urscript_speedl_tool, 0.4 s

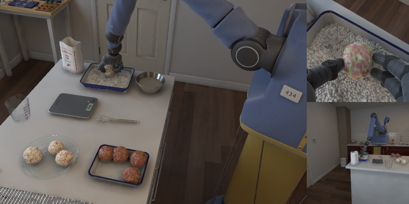R -206 925 1446, -18 86 48, 94 1 34, 48, tips 0 -35 176, 15 35 178, -15 35 178. Base. Camera 1890, 4 62 78, 100 -6 0

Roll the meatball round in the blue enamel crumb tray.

speedl(in_tool([0.029, 0.021, 0.074, 0.14, 1.17, -0.15]), a=5)
rq_move(200)
set_thumb([0.000, 0.000, 0.000])
set_index([0.000, 0.000, 0.000])
set_middle([0.000, 0.000, 0.000])
set_base([0.000, 0.000, 0.000])
